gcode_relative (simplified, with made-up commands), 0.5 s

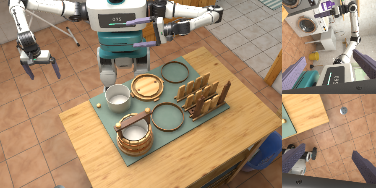R 442 -376 247, 0 0 -100, 0 -100 0, 128. L 304 86 389, -10 -97 -22, -9 -21 97, 128. Base. Camera 1320 127 1282, -58 -1 -81, 2 100 -2

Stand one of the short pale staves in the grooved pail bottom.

T2 G91 G1 X-41.9 Y35.5 Z-75.1 A31.6 B-16.9 C-28.5 S128.0
